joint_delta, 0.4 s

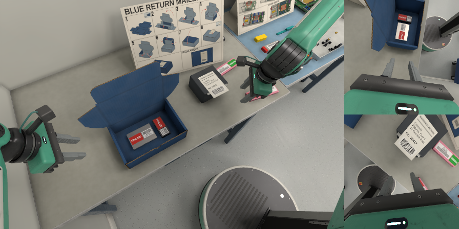R joints 84 48 -106 132 -117 76 54, 433 -169 125, 18 2 -98, 57 -82 8, 49. L joints 89 49 -99 68 120 -81 -94, 679 351 193, -13 -42 -90, -95 31 -1, 40. Torso joints 688. Base. Camera 392 295 690, 29 -35 -89, -75 -66 2

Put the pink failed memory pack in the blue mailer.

R533684446523569464147500 L500499500499500500500500 B500500500
